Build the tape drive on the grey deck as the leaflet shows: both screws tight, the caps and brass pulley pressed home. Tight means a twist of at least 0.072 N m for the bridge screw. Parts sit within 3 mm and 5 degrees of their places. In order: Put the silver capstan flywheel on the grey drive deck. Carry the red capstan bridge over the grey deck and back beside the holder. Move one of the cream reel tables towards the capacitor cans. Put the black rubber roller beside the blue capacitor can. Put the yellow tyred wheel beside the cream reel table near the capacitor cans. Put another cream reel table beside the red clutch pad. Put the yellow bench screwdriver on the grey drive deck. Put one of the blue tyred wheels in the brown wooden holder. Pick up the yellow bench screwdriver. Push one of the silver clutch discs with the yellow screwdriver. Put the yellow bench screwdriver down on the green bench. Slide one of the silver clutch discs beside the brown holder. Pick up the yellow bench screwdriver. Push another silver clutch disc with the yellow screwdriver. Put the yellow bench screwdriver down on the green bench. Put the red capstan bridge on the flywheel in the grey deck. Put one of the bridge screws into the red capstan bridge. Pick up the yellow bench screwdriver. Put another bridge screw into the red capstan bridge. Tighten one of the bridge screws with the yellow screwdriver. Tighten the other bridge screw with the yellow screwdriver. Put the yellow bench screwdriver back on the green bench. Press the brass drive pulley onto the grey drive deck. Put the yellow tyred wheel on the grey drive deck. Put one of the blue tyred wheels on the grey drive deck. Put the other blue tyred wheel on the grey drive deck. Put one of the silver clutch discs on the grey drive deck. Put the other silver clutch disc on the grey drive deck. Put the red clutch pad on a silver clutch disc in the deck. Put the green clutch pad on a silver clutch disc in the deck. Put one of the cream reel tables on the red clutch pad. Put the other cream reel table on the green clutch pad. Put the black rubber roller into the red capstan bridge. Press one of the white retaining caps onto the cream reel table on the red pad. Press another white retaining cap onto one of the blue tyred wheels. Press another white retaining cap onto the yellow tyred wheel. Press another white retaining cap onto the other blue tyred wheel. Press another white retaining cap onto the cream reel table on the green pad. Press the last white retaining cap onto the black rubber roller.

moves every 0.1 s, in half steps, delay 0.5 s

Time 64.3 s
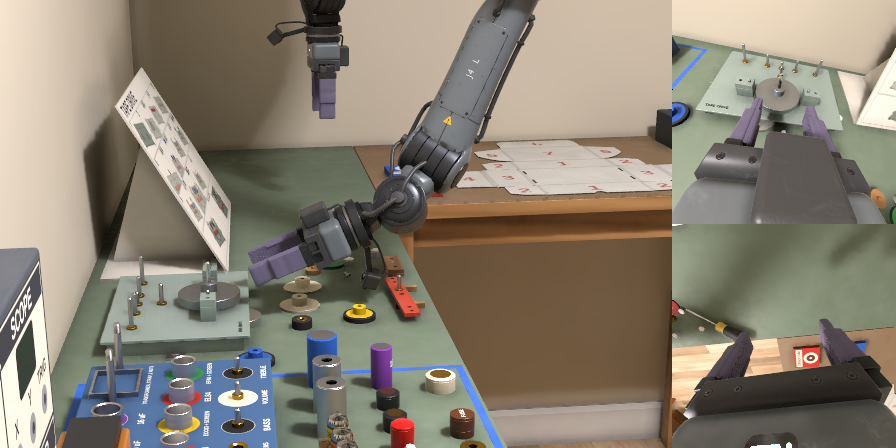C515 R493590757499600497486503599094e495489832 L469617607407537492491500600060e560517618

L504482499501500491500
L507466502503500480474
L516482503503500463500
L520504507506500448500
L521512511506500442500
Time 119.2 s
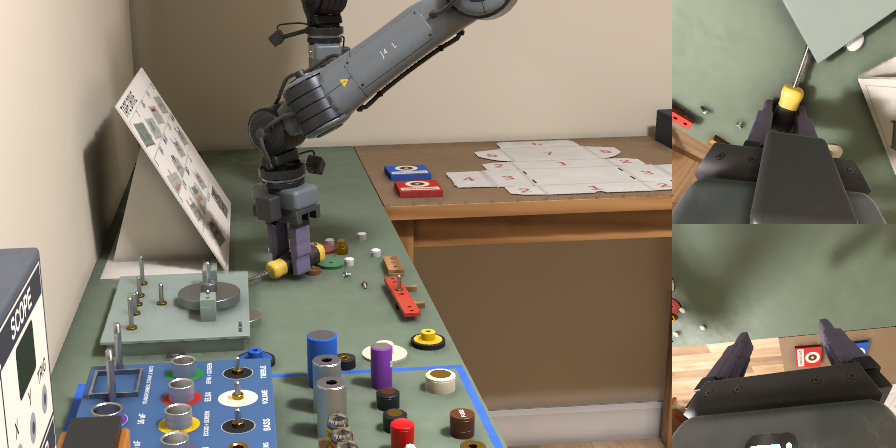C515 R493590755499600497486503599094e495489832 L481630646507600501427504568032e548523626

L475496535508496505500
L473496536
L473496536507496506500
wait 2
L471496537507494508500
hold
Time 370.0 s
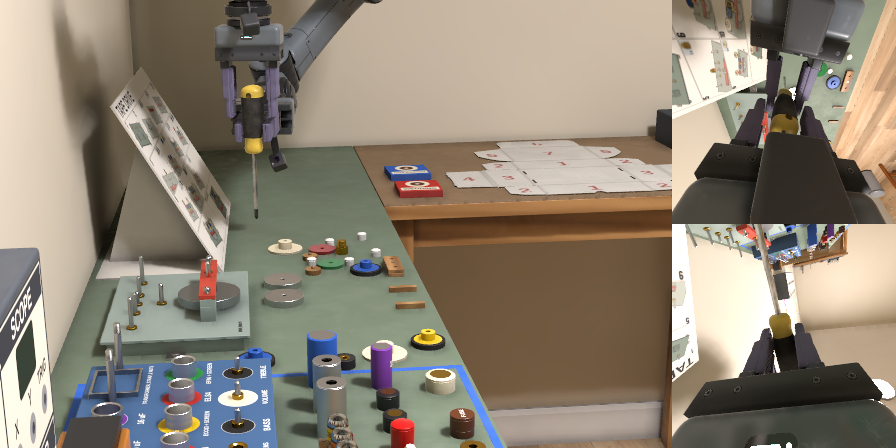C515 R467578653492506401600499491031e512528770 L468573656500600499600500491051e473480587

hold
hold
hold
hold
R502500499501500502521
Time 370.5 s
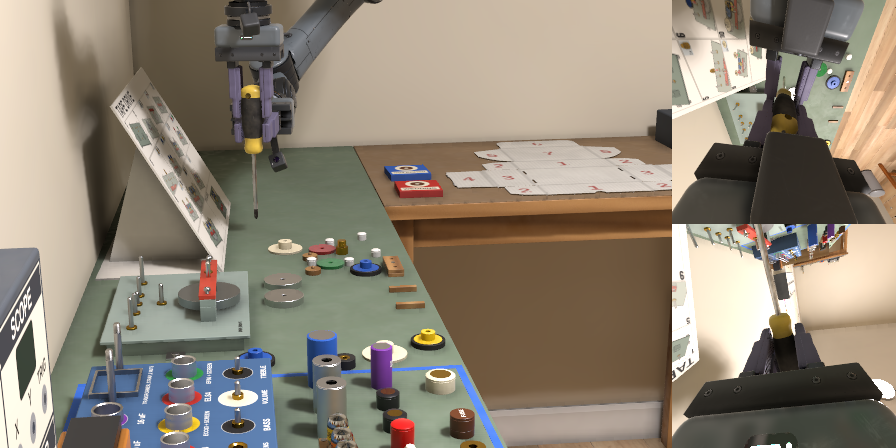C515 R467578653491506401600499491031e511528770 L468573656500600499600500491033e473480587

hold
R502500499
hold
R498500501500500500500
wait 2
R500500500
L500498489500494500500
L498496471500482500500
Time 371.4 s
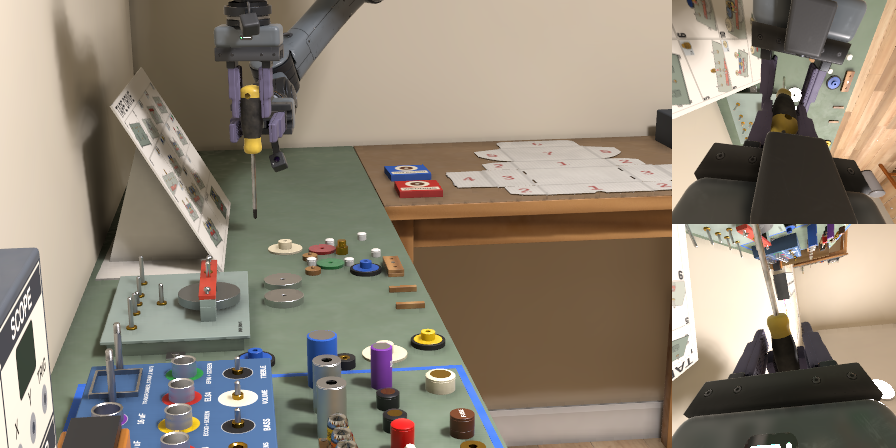C515 R468578653491506401600499491052e512528770 L467573656500600499600500491033e473480587

L496496456500472500500
L495498453500468500500
L492498456500458500500
L486500458500440500500
R497508497508500499538 L480502458500426500500
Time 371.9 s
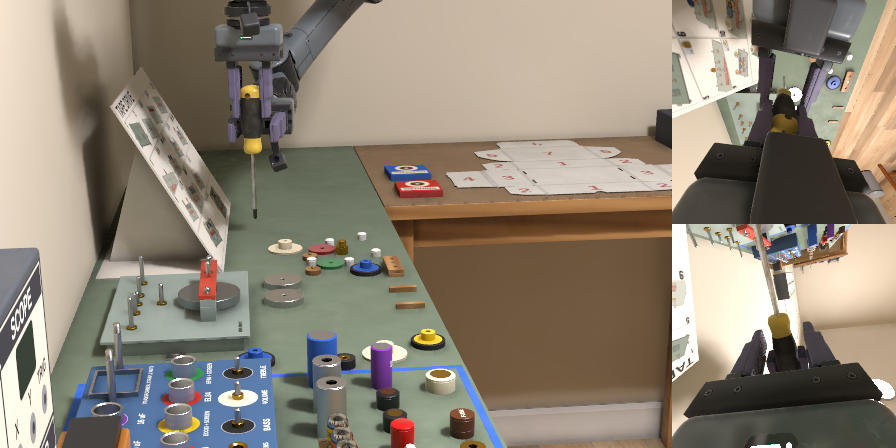C515 R467578653492506401600499491052e512528770 L467573655500600499600500493033e473480586

R493522492523504498500 L477502455500416500500
R488536485537506497500 L476502453500412500500e526484477
R485546484549508494500 L477504451500410500500
R481552484555508494500 L474502454499412503500
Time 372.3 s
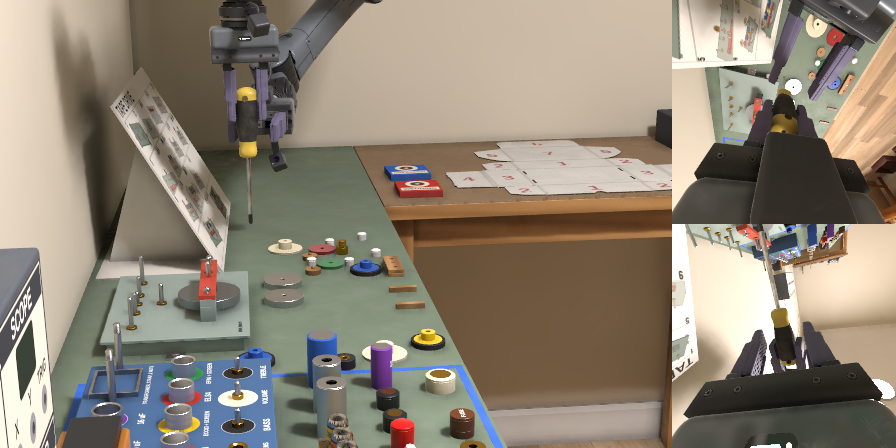C515 R468578653492506401600499491052e512528770 L466572645500600499598500519033e481476578

R483554483559508493500 L479502456500416500500
R484552485557508491500 L481502460500424500500
R485546489552508491500 L482502464498434501500
R486540492546508491500 L486502473501446502500
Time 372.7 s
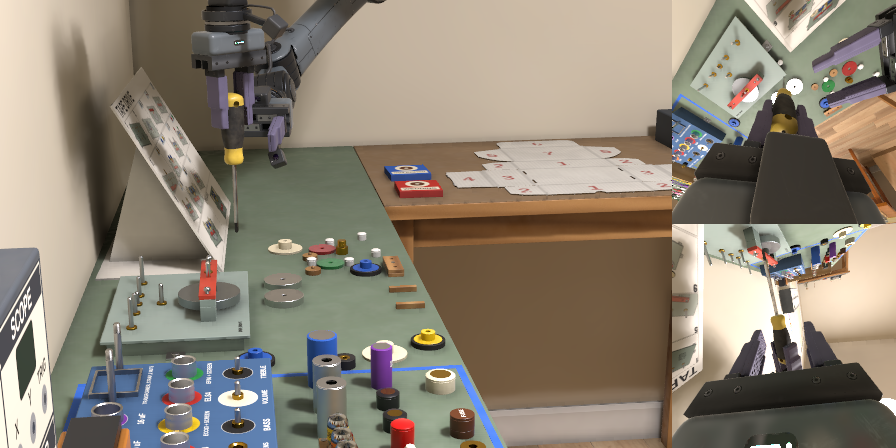C515 R466585651489527404599499488069e514528768 L461573634501600500561500579033e488473572

R490532495538506494500 L488500479501456502500
R494522496528504496500 L491500482500468500500
R497514499518502496500 L494500489500482500500
R497506499 L499500496500492500500
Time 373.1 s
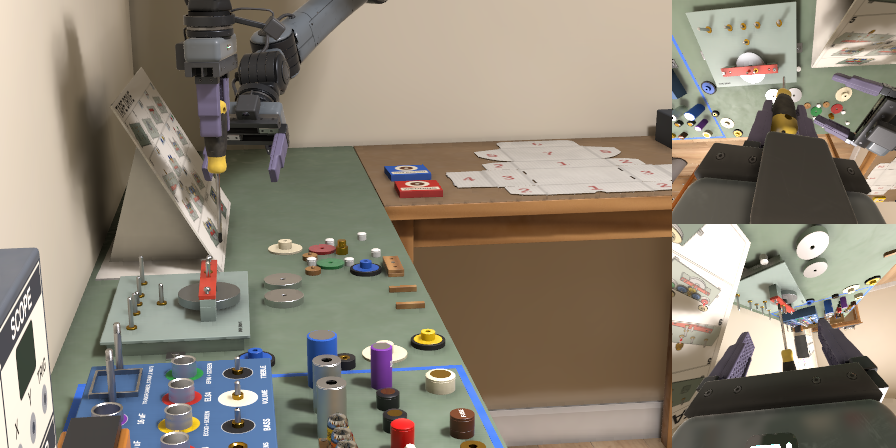C515 R462595647487561422598499483090e512528761 L456573625501600500510500600033e492472569

R500504500504500499500 L500500500500496500500
L500500500
hold
hold
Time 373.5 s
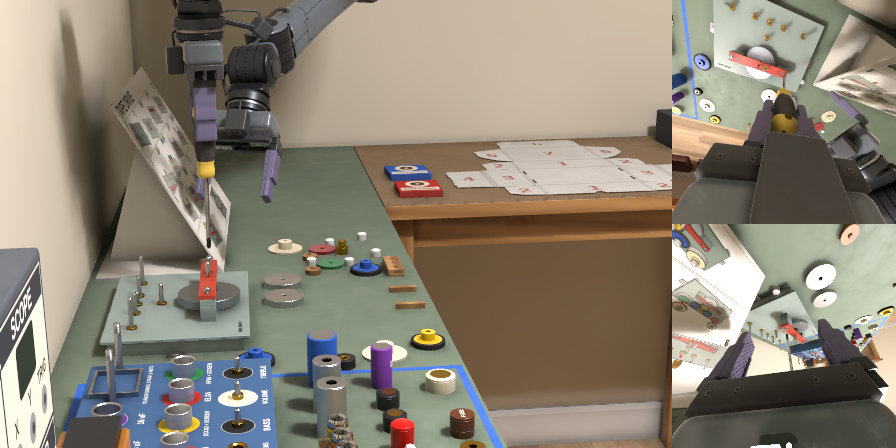C515 R460602646487581443598500478090e508526751 L453574620500600500475500597033e495472568

hold
L503510501e493498503
L503518501501500497500
L500514500501502497500
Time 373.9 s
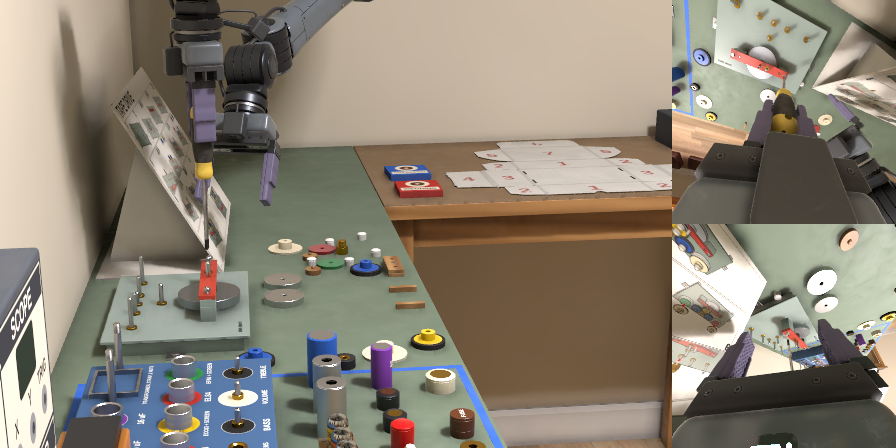C515 R460603646488584447597499478090e507526749 L453574620500600500471500596033e495472568

L500510500500512500500
L500508500500550500500
R500500500 L501510497498590501500
L502510499498608501500
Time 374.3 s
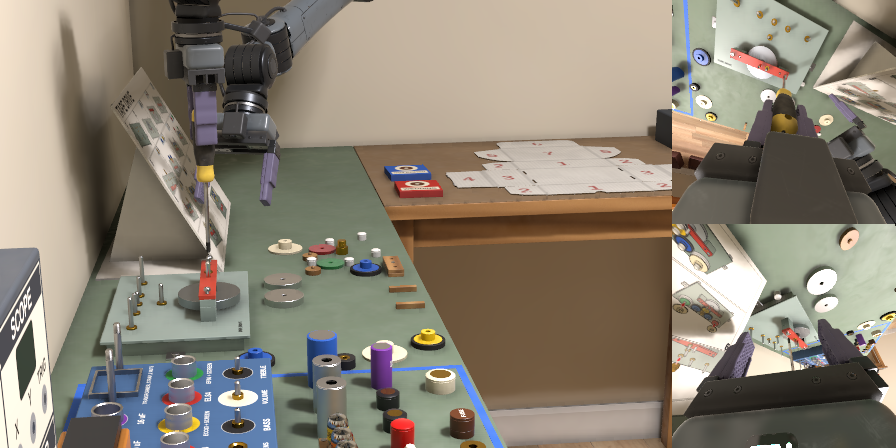C515 R460603646488584447597499478090e507526749 L454575620500600500471500596033e494472568

L502510499498614501500
L502510499498616501500e488492502
L501510497499618503500e488488502
L501510497499616503500
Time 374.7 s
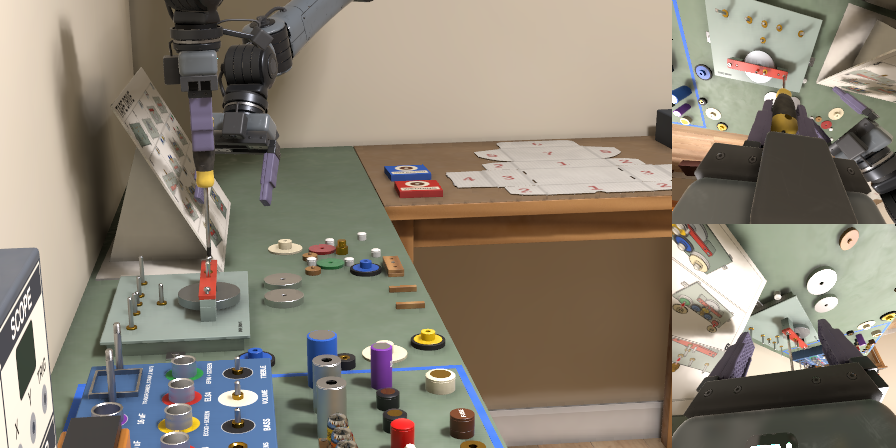C515 R460603646488584447597499478090e507526749 L453577620501600501498499600033e493472569

L502512499499616503500
L500512500499616503500
L500512500499616503500
L500512500499616503500e488490502
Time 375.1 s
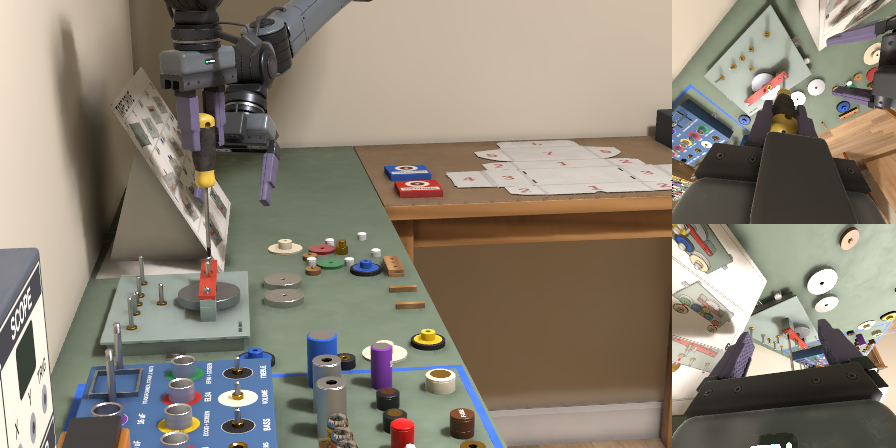C515 R460603646488584447597499478090e507526749 L453577620501600500582499557033e491469569

L502512499499616503500e486488503
L500512500499616503500
L502512499499618503500
L502512499499618503500
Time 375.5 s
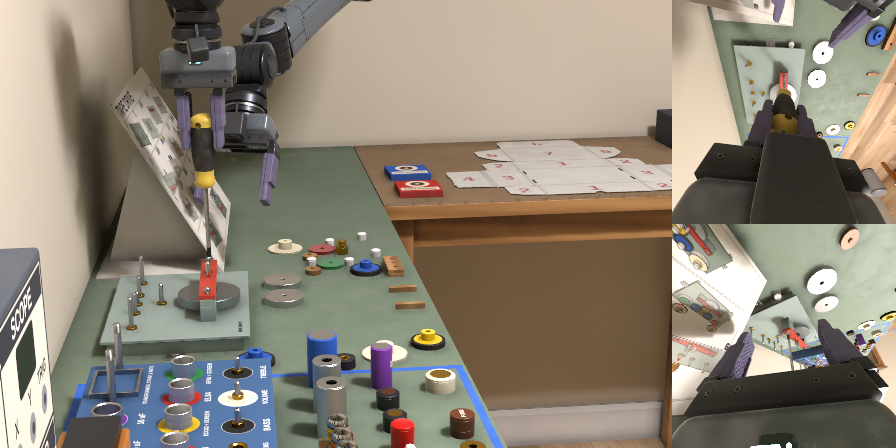C515 R460603646488584447597499478090e507526749 L453577620501600500599499484033e490468569

L502512499501616502500
L500512500501616502500e487490505
L501512502499616503500e485490506
L503512501499616503500e487490505
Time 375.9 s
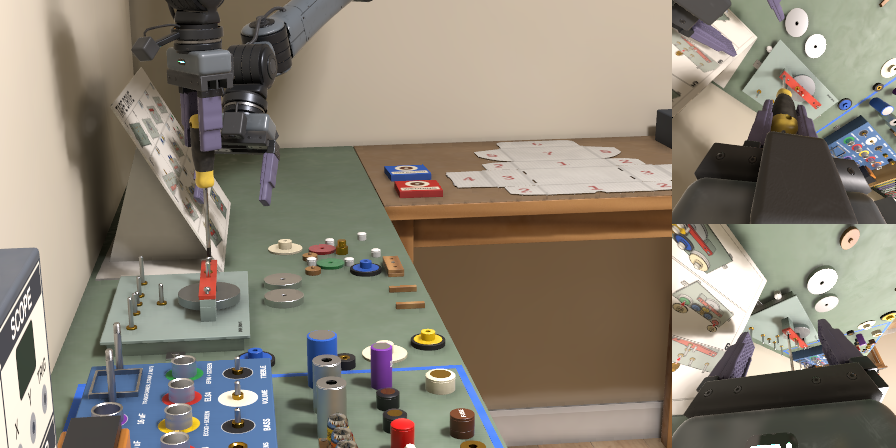C515 R459603646488584447597499478090e507526749 L453577620500600500539500408033e487465569

L502512499501616502500e489490504
L502512499501618502500e486492508
L503512501499610503500
L503512501499568503500
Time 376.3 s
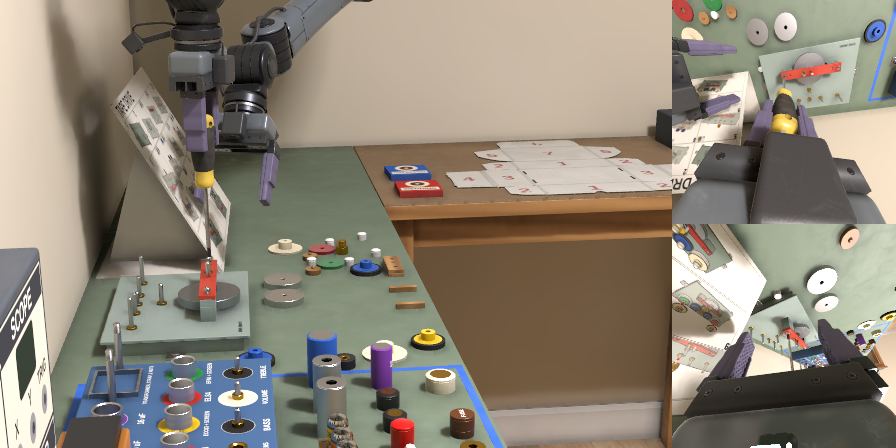C515 R459603645488584447597499478090e507526749 L453577620500600501464501407033e486463569

hold
hold
hold
L502502499
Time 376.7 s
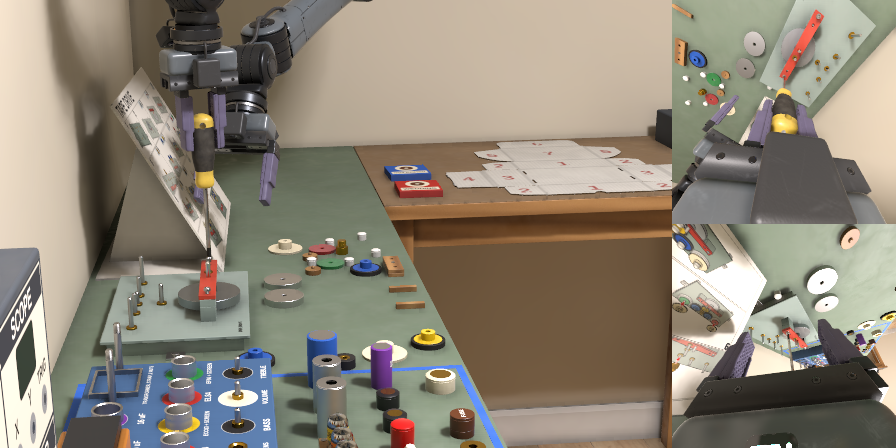C515 R459603646488584447597499478090e507526749 L453577620500600501402500478033e482459570

L502494499500492500500
L500492500500450500500
L498494501500406500500
L500500500500390500500
L500500500500386500500e506510500
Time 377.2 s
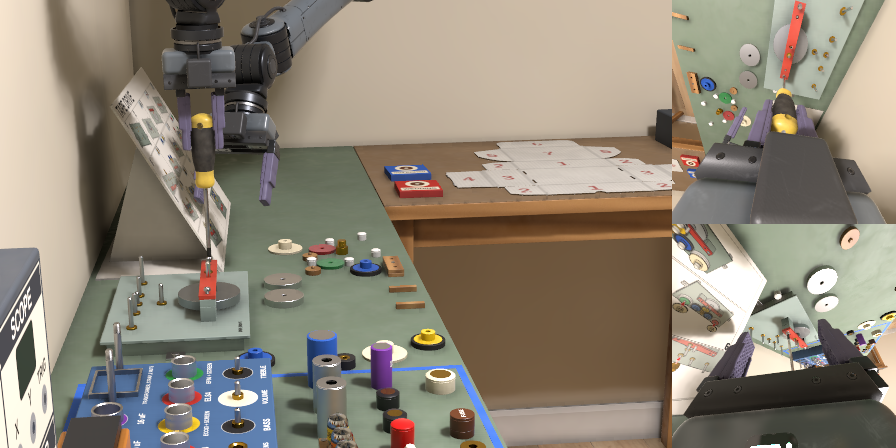C515 R459603646488584447597499478090e507526749 L453577620500600501401500488032e482459571

L499500498500384500500
L497498499500386500500
L502500499500386500500
L500500500500384500500
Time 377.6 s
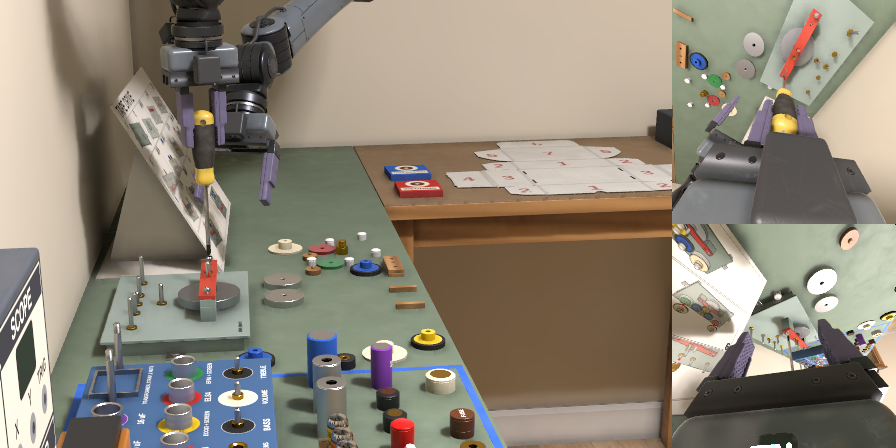C515 R460603646488584447597499478090e507526749 L453576620500600501412500452032e484460570

L500500500500384500500e503508501
L500500500500386500500
L500500500500386500500
L502500499499384498500
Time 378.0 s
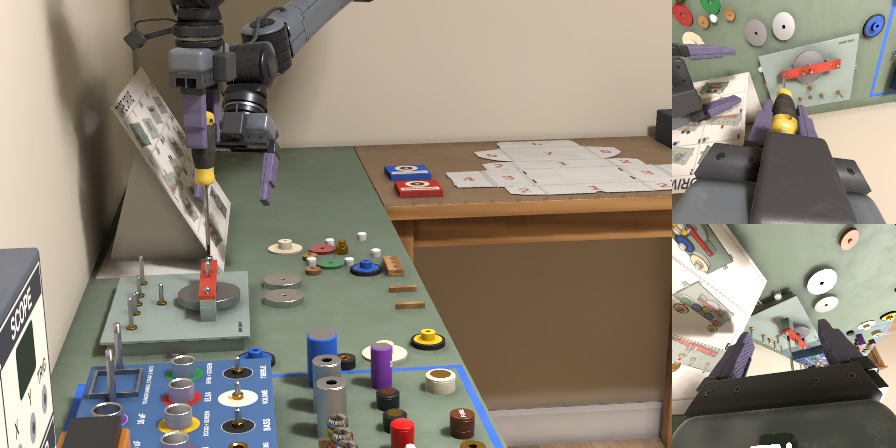C515 R460603646488584447597499478090e507526749 L453576620499600500481500402032e487462569

L500500500500384500500
L500500500500384500500e504508500
L502500499500386500500
L500500500500386500500
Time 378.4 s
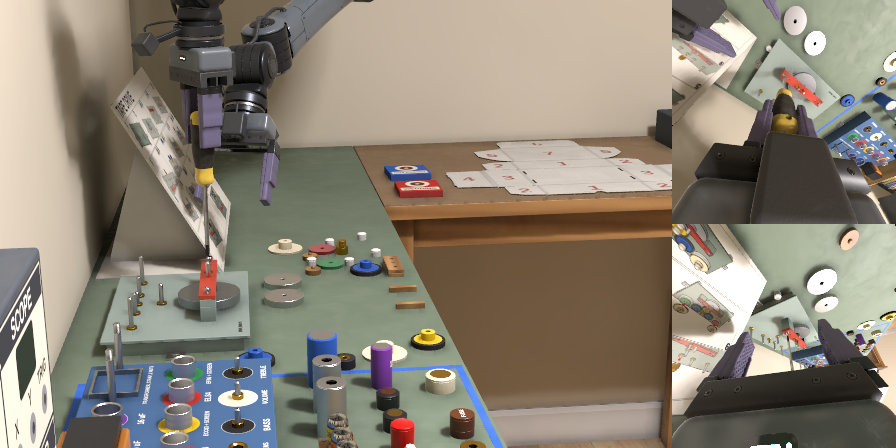C515 R460603646488584447597499478090e507526749 L453576620499600500564500423032e488465569

L501500502500384500500
L500500500500384500500e504506500
L500500500500384500500
L500500500500384500500
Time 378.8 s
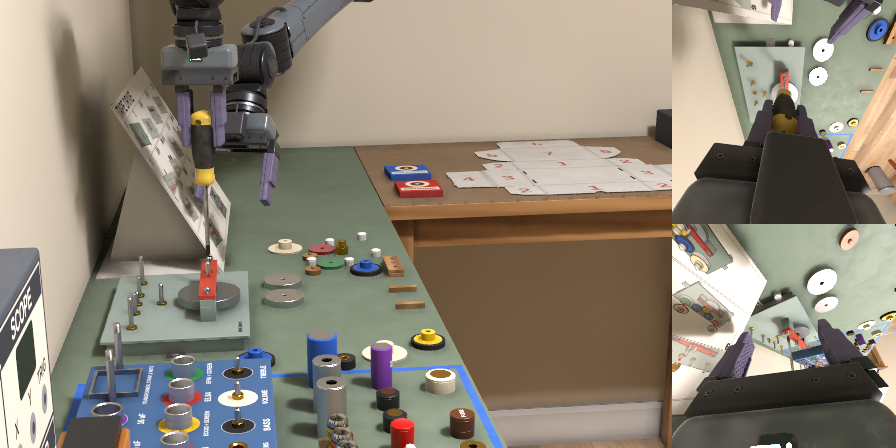C515 R460603646488584447597499478090e507526749 L454576620500600499600500502032e490467569

L500500500500386500500
L500500500500394500500e506506500
L500500500500434500500
L498500501500478500500
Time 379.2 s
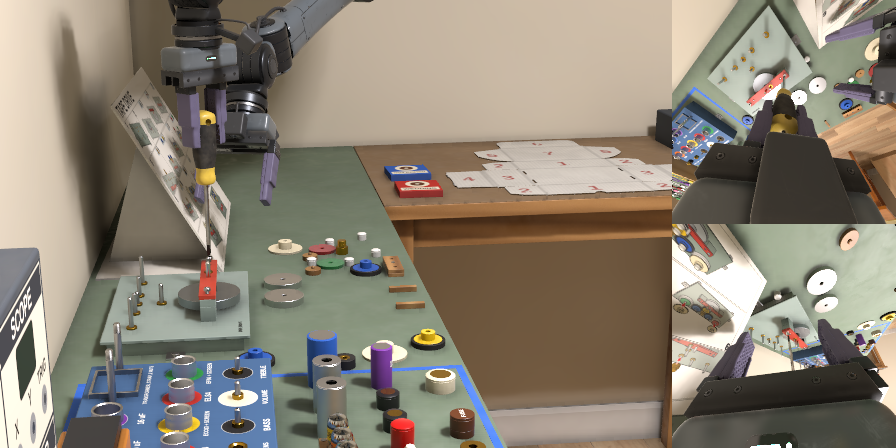C515 R460603646488584447597499478090e507526749 L454576620501600499553500585032e492470569

L500500500500496500500
hold
hold
L499504498500504500500
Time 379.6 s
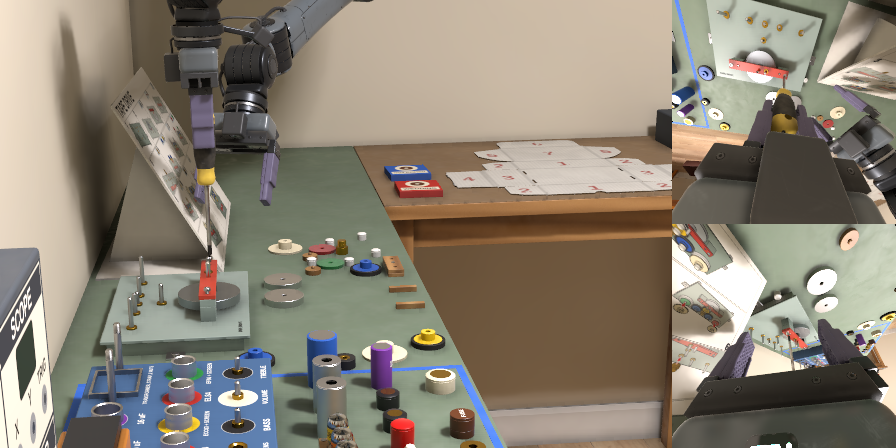C515 R460603646488584447597499478090e507526749 L454576620501600500481500598032e493471569

L499508498500514500500
L500508500500550500500
L501512502500588500500
L501512502501608502500e490494502
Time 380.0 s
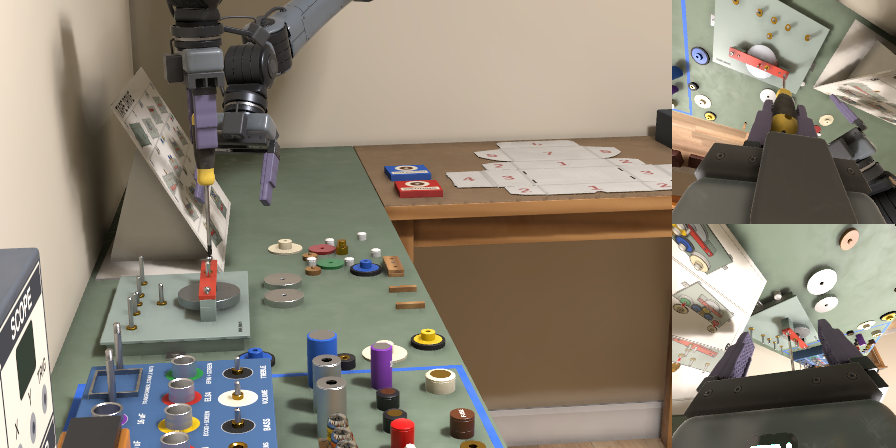C515 R460603646488584447597499478090e507526749 L454576620501600500471500596032e493472569

L501512502501614502500e491490499
L501512502501616502500e492494501
L501512502501618502500e493496503
L503514501501618502500e496494500
